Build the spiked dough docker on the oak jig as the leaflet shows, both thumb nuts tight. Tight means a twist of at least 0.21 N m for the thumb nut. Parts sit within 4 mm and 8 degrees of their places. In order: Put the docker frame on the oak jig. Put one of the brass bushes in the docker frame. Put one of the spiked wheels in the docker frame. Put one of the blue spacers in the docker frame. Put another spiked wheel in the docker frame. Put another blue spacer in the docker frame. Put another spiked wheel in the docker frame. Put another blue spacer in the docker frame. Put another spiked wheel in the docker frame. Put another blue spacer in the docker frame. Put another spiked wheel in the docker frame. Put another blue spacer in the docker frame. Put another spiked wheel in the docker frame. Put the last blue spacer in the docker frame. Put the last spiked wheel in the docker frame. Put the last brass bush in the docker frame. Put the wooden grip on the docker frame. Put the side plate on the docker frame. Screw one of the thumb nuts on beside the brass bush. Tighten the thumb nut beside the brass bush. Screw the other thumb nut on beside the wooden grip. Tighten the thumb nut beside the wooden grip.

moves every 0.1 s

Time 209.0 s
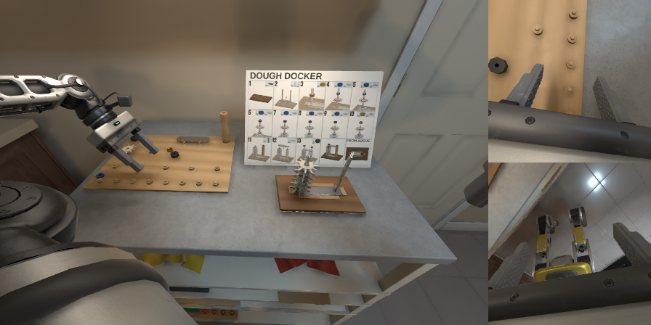C540 R565532269499600500582501443110e614510227 L434580349555583491483500401068e387517286 E535540

L449509504501509502500
L449509504500509503500
L449509504500509503500
L451510504501509503500
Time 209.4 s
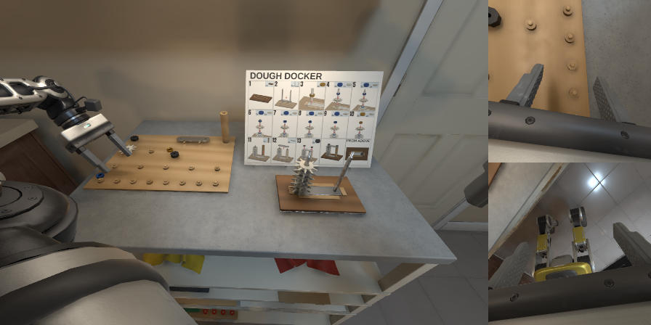C540 R565532269499600500582501443110e614510227 L408584351550585483469500405068e388519290 E535540

L454511503501509503500
L462512503500507502500
L473512503500505502500
L485510502
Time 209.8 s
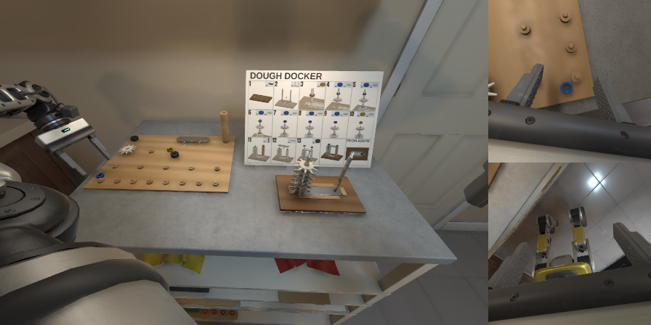C540 R565532269499600500582501443110e614510227 L391589352546586479459500409068e391524298 E535540

L495505500500502501500
hold
hold
hold
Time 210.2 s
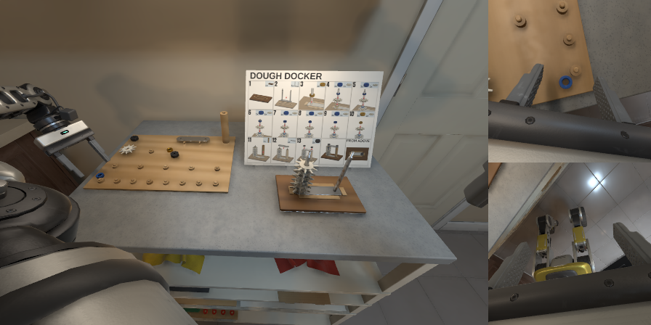C540 R565532269499600500582501443110e614510227 L389590352545587478457500410068e391525299 E535540

hold
L499509501501499500463
L499518501
L499519501
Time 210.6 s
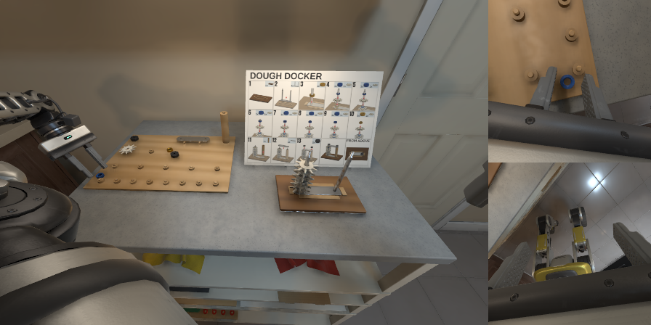C540 R565532269499600500582501443110e614510227 L389595352545587479458500409031e392526300 E535540

L499515500
L500509500
hold
hold
hold
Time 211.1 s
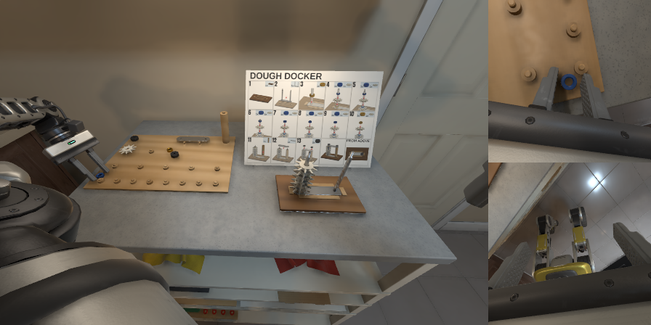C540 R565532269499600500582501443110e614510227 L389598352545587479458500409031e392527301 E535540

L500500500500500500481
hold
hold
hold
L502494500
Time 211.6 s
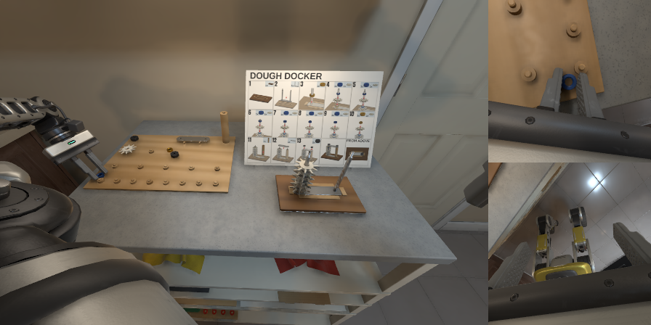C540 R565532269499600500582501443110e614510227 L389598352545587479458500409020e392527301 E535540

L506483499
L517477498
L533478496e490490481
L545481495e491492481
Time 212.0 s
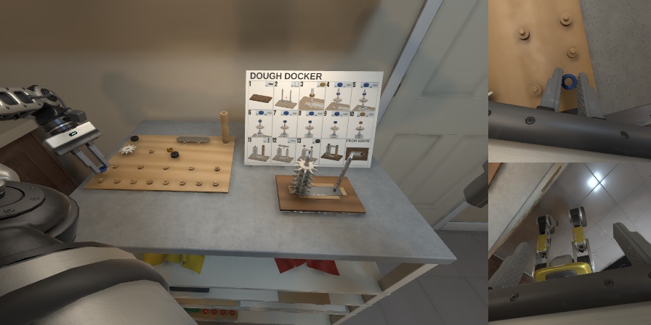C540 R565532269500600500582501443110e614510227 L397590351545587479458500409020e389524295 E535540

L550485495e495490487
L551488495e497494491
L552488495
L552487495
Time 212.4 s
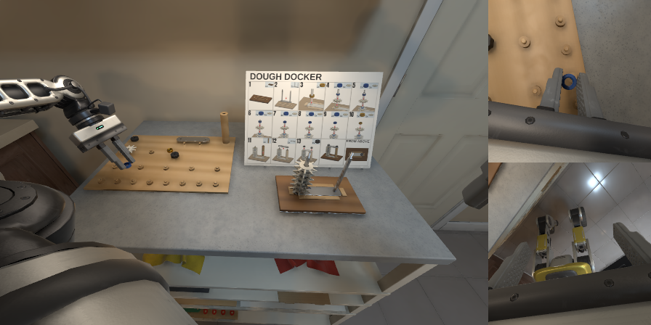C540 R565533269500600500582501443110e614510227 L420584349545587479458500409020e388521290 E535540

L551488494
L551488494
L552488495
L552488495
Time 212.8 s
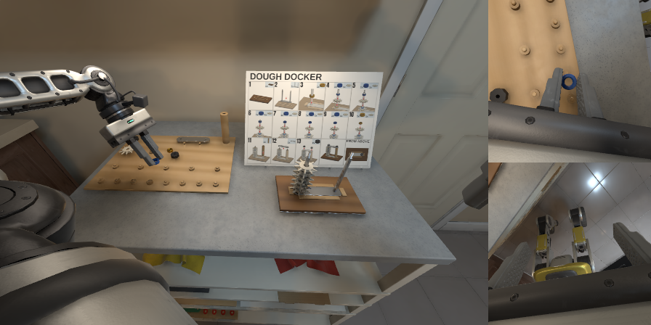C540 R565533269500600500582501443110e614510227 L443579347545587479458500409020e389521293 E535540

L551488495
L551488495
L551489495
L551488495
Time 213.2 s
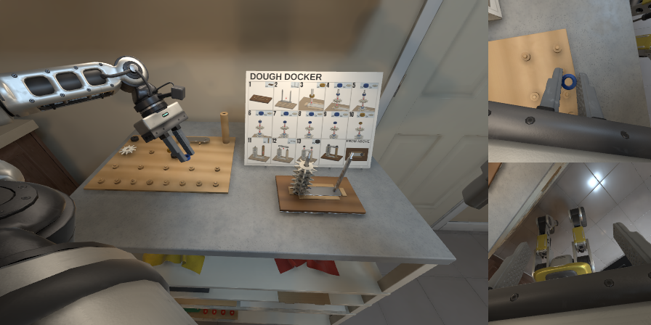C540 R565533269500600500582501443110e614510227 L466573344545587479458500409020e393526302 E535540

L552488495500501499500
L552488494
L551488495
L551488495
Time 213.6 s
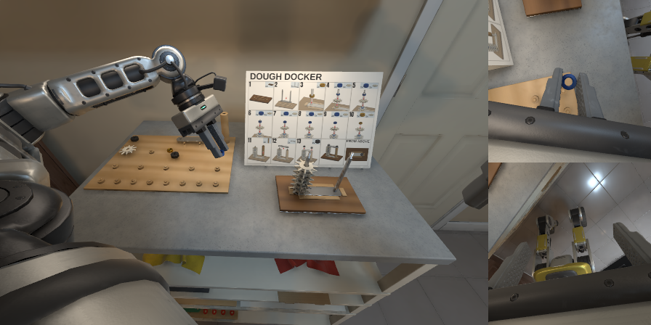C540 R565533269500600500582501443110e614510227 L489568342545587479457500410020e404535316 E535540

L551488495e538512530
L551488495e541505528
L551488494e546503526
L552488494
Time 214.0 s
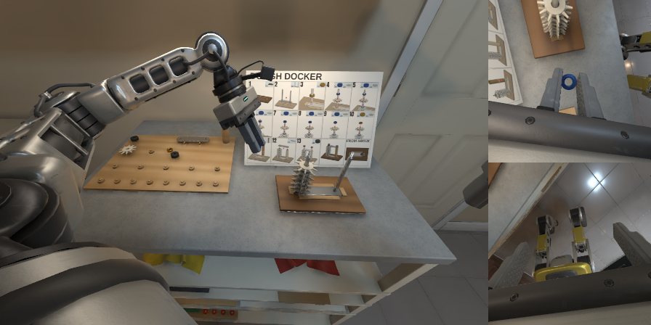C540 R565532269500600500582501443110e614510227 L512562340545587478457500410020e423538329 E535540

L551489495
L549490495
L546493495
L536500496
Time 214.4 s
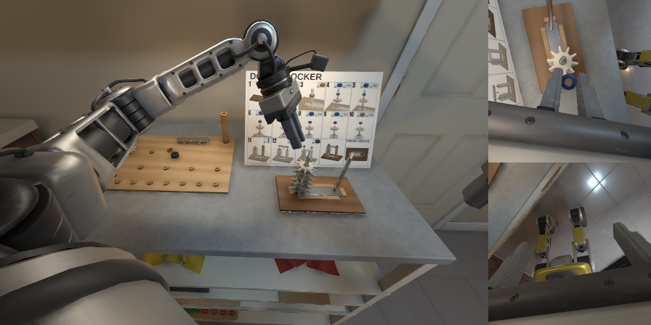C540 R565533269500600500582501443110e614510227 L534558338545587478457500410020e444538336 E535540

L522508498
L510509499
L503505500
hold
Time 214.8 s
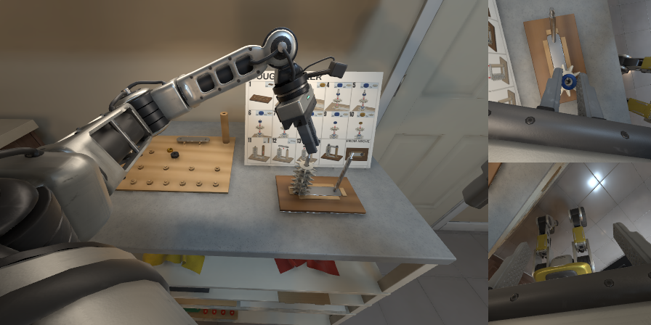C540 R565533269500600500582501443110e614510227 L540561337545587479457500410020e449539337 E535540

hold
L499505499
L499510499
L500512499
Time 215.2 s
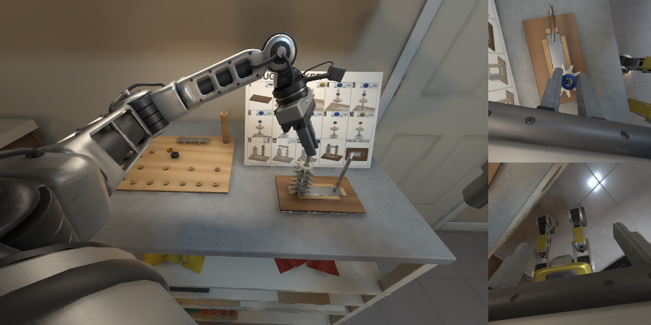C540 R565533269499600500582501443110e614510227 L540563337545586479457500410020e449540336 E535540

L500512500
L500514500
L500515500
L499514500
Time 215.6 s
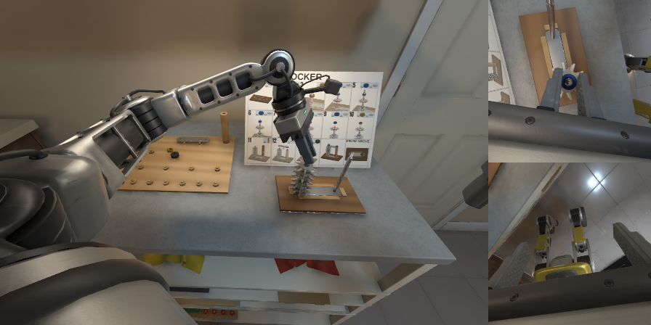C540 R565533269499600500582501443110e614510227 L540569337545587479457500410020e448543336 E535540

L499511500
L500506500
hold
hold
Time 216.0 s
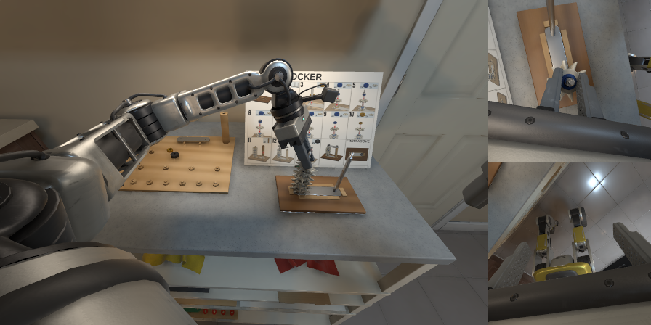C540 R565533269499600500582501443110e614510227 L540572337545586479457500410020e447544336 E535540

L500500500
L500500500500500501540
L500500500500500501540
L500500500500500500536
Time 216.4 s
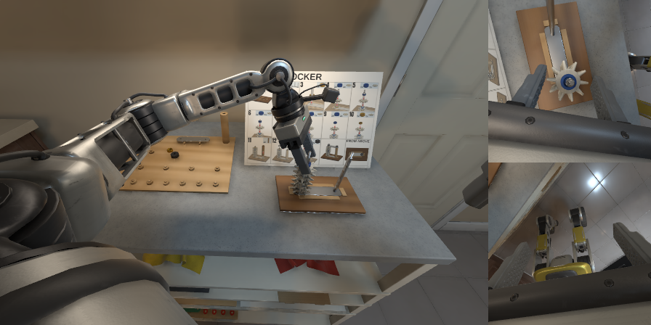C540 R565533269499600500582501443110e614510227 L540572337545587479457500410068e447544336 E535540

hold
L499499500
L495490502
L489481505500499500500
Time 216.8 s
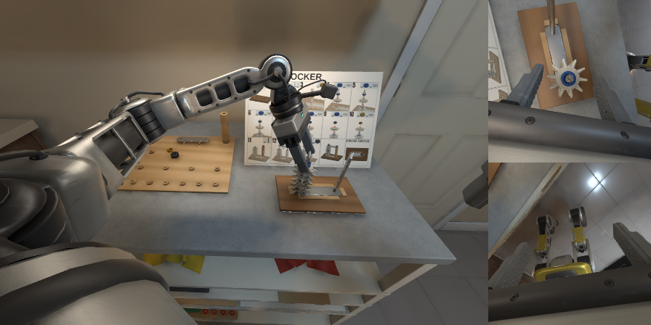C540 R565533269499600500582501443110e614510227 L538569337545587479457500410068e447544336 E535540

L476482510499497499500
L463488514499494498500
L455497516499491498500
L453503516499490498500
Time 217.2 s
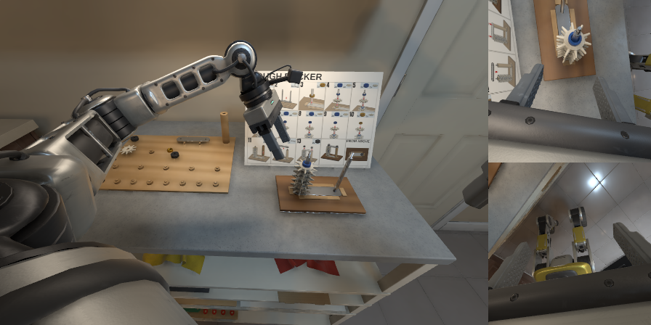C540 R565533269499600500582501443110e614510227 L522566343549585483467500406068e432541333 E535540

L453507516499490498500
L452508516499490498500
L452508516499490497500
L452508517500490497500
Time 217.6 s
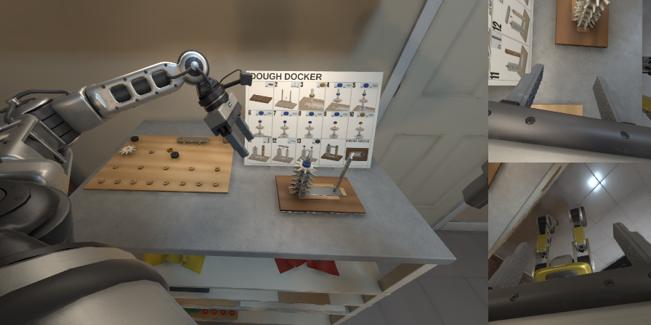C540 R565533269499600500582501443110e614510227 L503569350555583489481500402068e411538322 E535540

L452508517500490498500
L452508517499490498500
L452508517499489498500
L451508517500489498500
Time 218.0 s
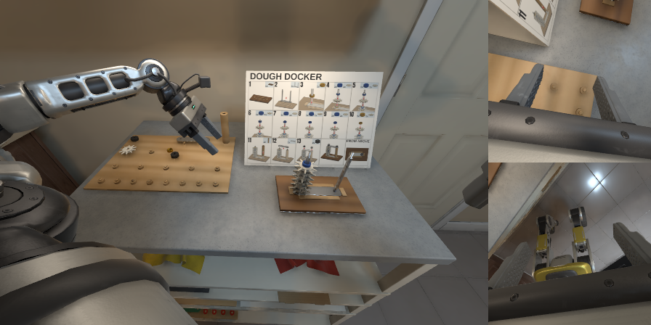C540 R565533269499600500582501443110e614510227 L479573358559581499499500400068e397530308 E535540

L451508517500490498500
L452508517500490497500e487486478
L452508517500490497500e489492480
L451508517501490498500e492491483
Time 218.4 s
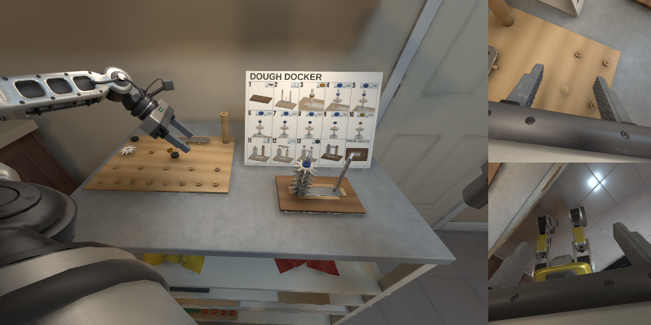C540 R565533269499600500582501443110e614510227 L457576366562578509515500401068e391524298 E535540

L451508517501489498500e494494487
L451508516500489498500e495497489
L452508517500490498500
L451509517501490498500
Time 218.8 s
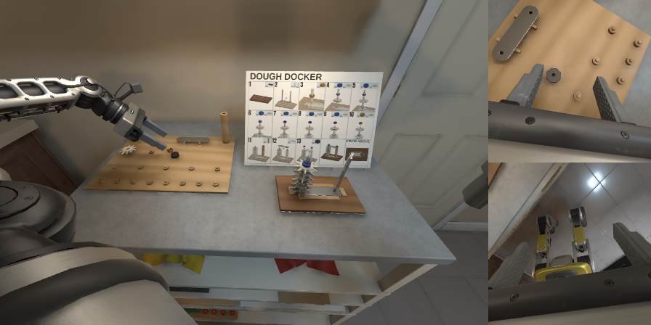C540 R565533269499600500582501443110e614510227 L435580373562576520530500405068e389522293 E535540

L451508517501489498500
L451508517501489498500
L451508517501490498500
L452509517501490498500
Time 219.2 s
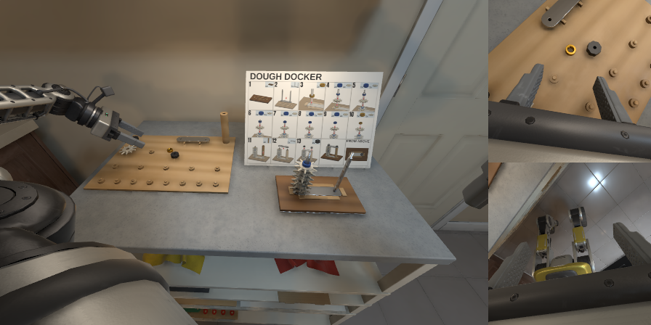C540 R565533269499600500582501443110e614510227 L412583381561573531545500411068e389523294 E535540

L454510516501490498500
L458511515501491498500
L469512511501493499500
L482512507501496500500
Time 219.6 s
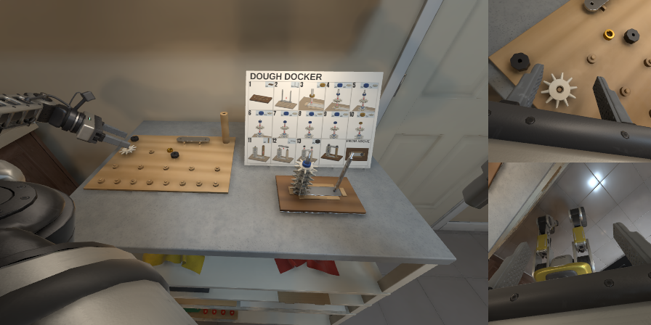C540 R565533269499600500582501443110e614510227 L397588386559571539555500417068e392528301 E535540

L491508503
hold
hold
hold
L500508500500499500500
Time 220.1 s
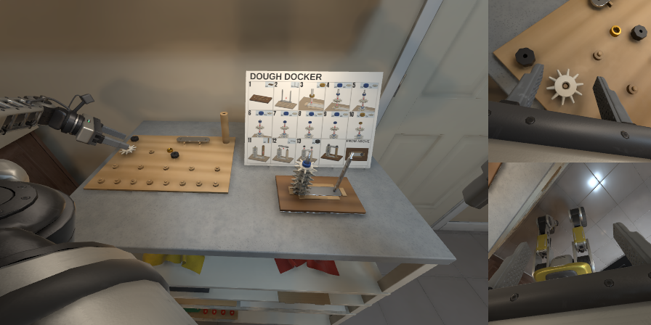C540 R565533269499600500582501443110e614510227 L395589386558571539556500417068e393530303 E535540

L500517500
L500519500
L500516501
L499509500
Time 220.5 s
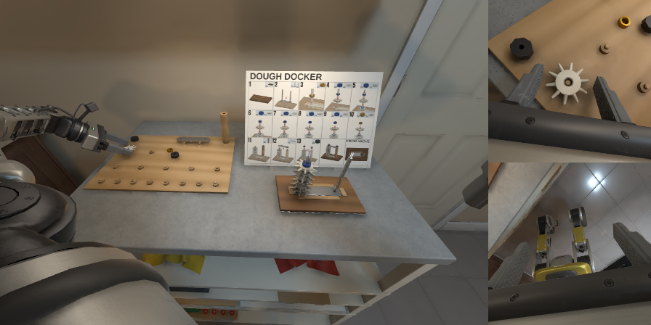C540 R565533269499600500582501443110e614510227 L395597386558571540557500418068e395532305 E535540

hold
hold
hold
L500500500500500500481
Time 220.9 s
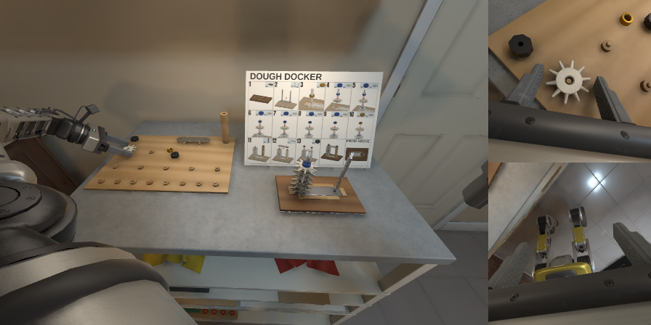C540 R565533269499600500582501443110e614510227 L395597386558571540557500418067e395532305 E535540

hold
hold
hold
L501494500500500500493
L502484500500500500504
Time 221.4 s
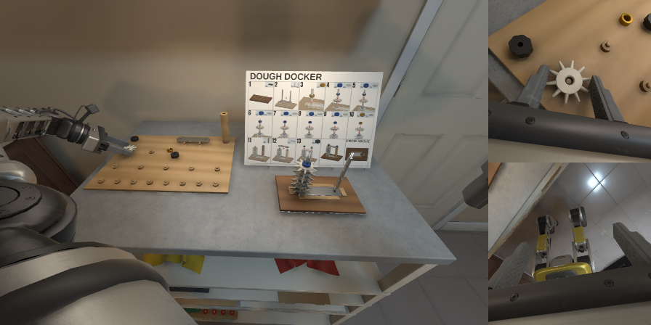C540 R565533269500600500582501443110e614510227 L395596386558571540557500418055e395532305 E535540

L510479498500501500500
L524479494500502500500
L537480491500503500500
L546482488500504500500
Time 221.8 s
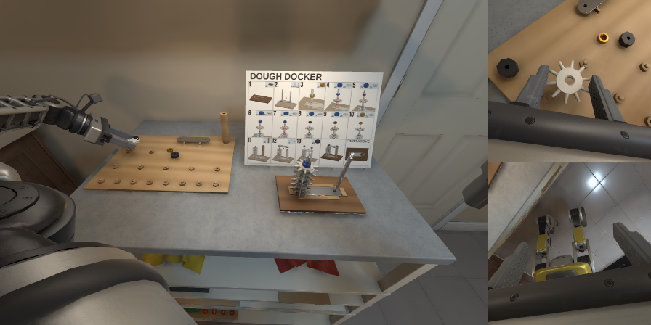C540 R565533269500600500582501443110e614510227 L405587384559571538555500416055e390525297 E535540

L550484487500504499500e492491482
L552485487500504499500e495491486
L552486486500504499500e497490489
L551487485500503500500
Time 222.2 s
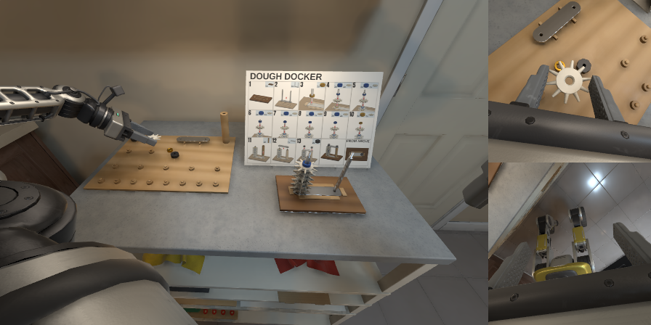C540 R565533269500600500582501443110e614510227 L428581378561571535550500413055e388520290 E535540

L551487486500502500500
L551487486500502500500
L552487485
L551488484
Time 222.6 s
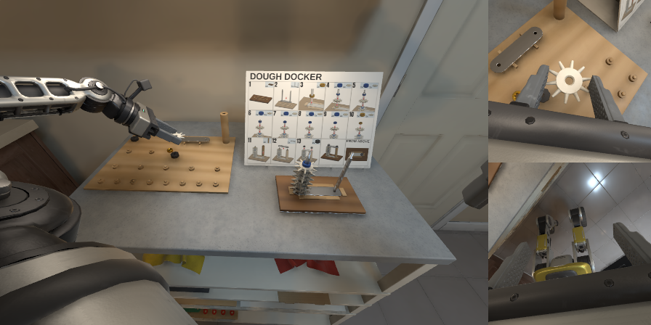C540 R565533269500600500582500443110e614510227 L451575372562571534548501412055e388516290 E535540

L551489484
L551489484e506498512
L551489484499499499500e507503516
L550489483499498499500e508508519
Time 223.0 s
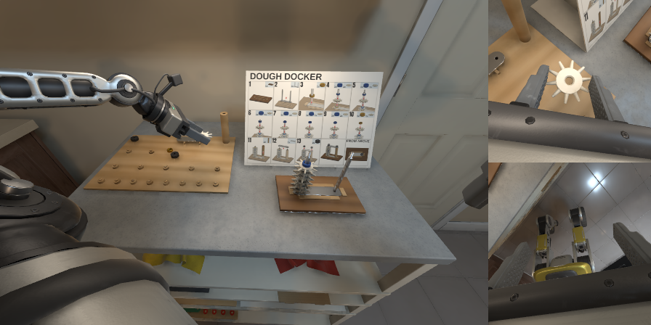C540 R565533269500600500582500443110e614510227 L474570365562571534548500412055e391515295 E535540

L550490482500498500500
L550491482500498500500
L550491482500497499500
L549490482500497499500
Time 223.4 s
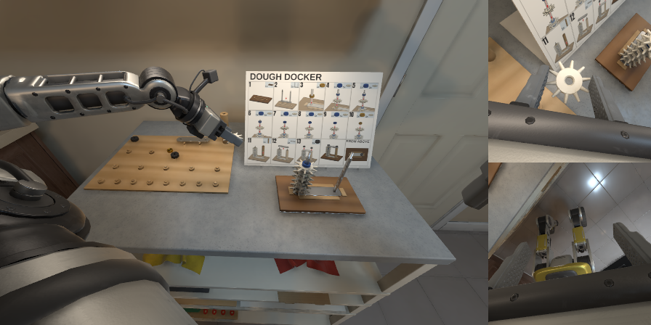C540 R565533269500600500582501443110e614510227 L496566357561571535550500414055e397528308 E535540

L549490482500497499500
L550490482500497500500
L550491481500498500500
L550491479500498500500
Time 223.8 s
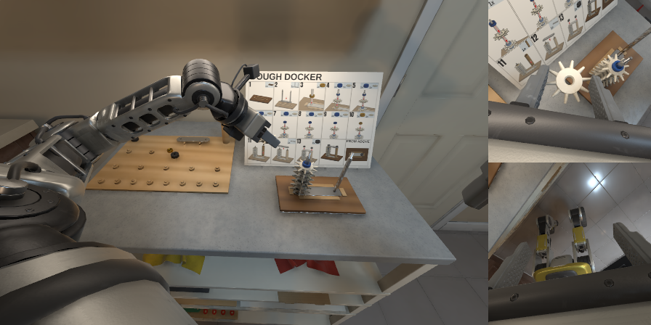C540 R565533269500600500582501443110e614510227 L518561349560571538554500416055e419552324 E535540

L548493478500498500500
L545495479500498500500
L536500484
L522507490
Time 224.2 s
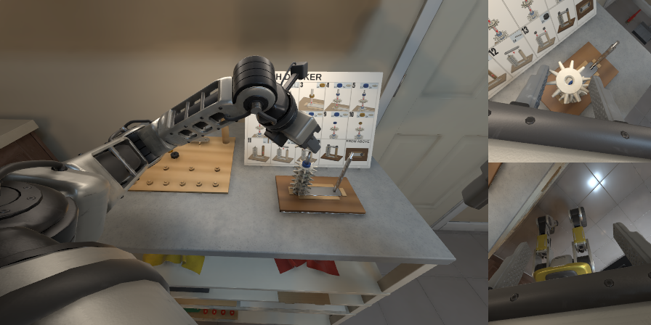C540 R565533269500600500582501443110e614510227 L537559340558571540556500417055e445557332 E535540

L511508495500500500500
L504505498
hold
hold
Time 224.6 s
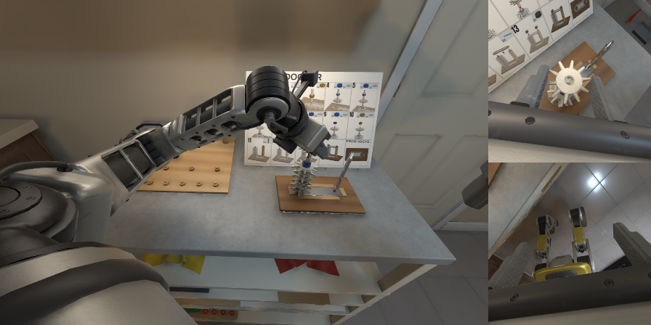C540 R565533269500600500582501443110e614510227 L540562339558571540556500417055e448559332 E535540

hold
L499501499
L498504498
L498508498
L499511499
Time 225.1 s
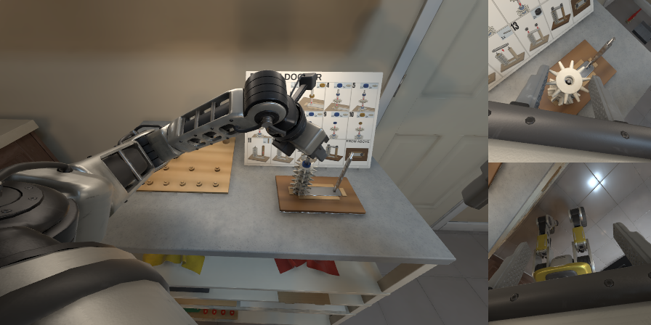C540 R565533269499600500582501443110e614510227 L540564338558571540556500417055e446559331 E535540

L500513500
L500514500
L500513500
L500511500
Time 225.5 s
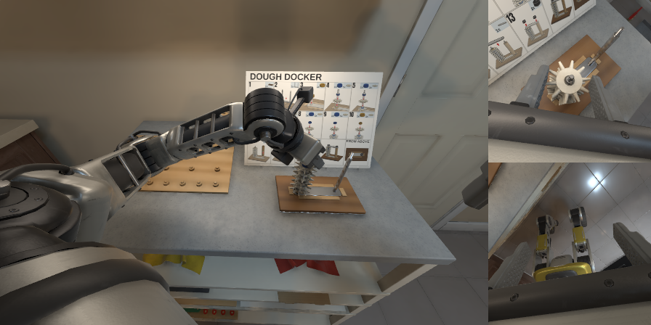C540 R565533269499600500582501443110e614510227 L540569338558571540556500417055e444562330 E535540

L500507500
hold
hold
hold
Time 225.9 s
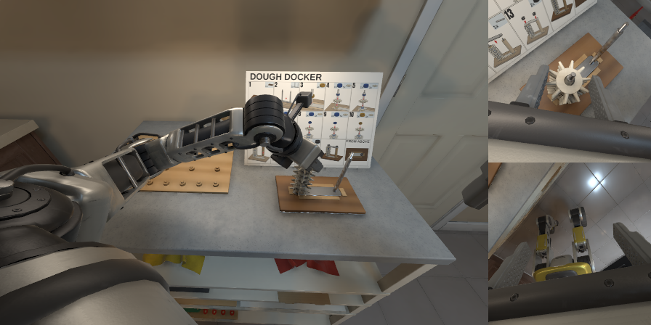C540 R565533269499600500582501443110e614510227 L540571338558571540556500417055e444563329 E535540

L499500500500500500514
hold
L500500500
hold
L499498499
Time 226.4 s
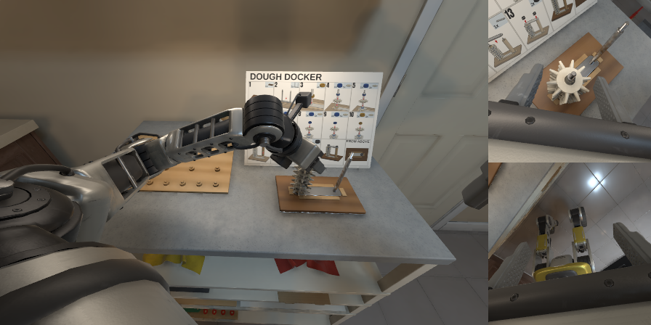C540 R565533269499600500582501443110e614510227 L540571338558571540556500417069e443563329 E535540

L494490497
L486483495
L475485501500501500500
L465491511500502500500
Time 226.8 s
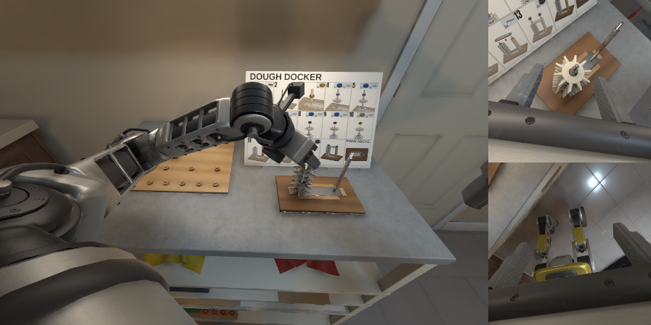C540 R565533269499600500582501443110e614510227 L533566337559571540556500417069e438560329 E535540

L459500520500502500500
L457507526500502500500e438477479
L456510528500502500500e440468474
L455510527500502500500
